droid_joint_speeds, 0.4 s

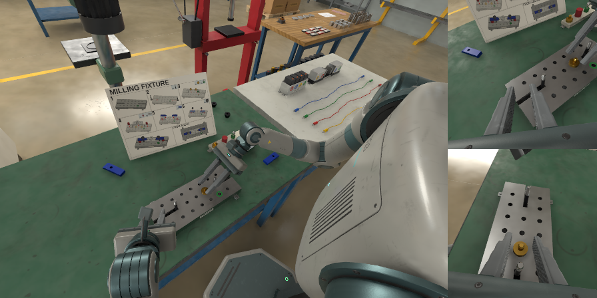R joints 1 30 -23 126 -126 72 -32, 438 -85 930, 24 68 -69, 94 -34 0, 40. L joints 5 33 -25 136 -141 73 -1, 479 113 992, 48 -54 -69, -75 -66 0, 28. Torso joints 875. Camera 220 255 1603, 29 -60 -75, -84 -54 10

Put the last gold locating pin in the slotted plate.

[0.07, 0.22, 0.35, 0.14, 0.28, 0.13, 0.21, 0.67, 0.00, 0.00, 0.00, 0.00, 0.00, 0.00, 0.00, 0.78, 0.001]
